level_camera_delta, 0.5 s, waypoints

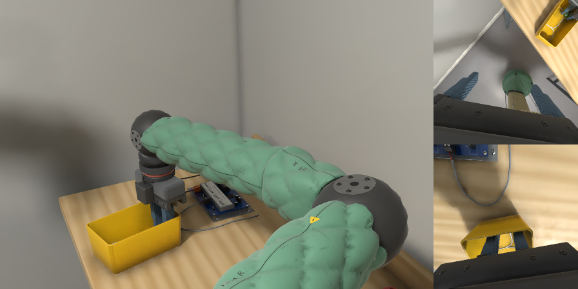R -138 659 1042, 0 100 0, 63 0 -78, 26. L -450 398 950, 0 100 0, 84 0 -54, 110. Camera 689, -2 42 91, 100 5 0

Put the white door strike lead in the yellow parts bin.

R500407500500500500500 L500500500500500500500
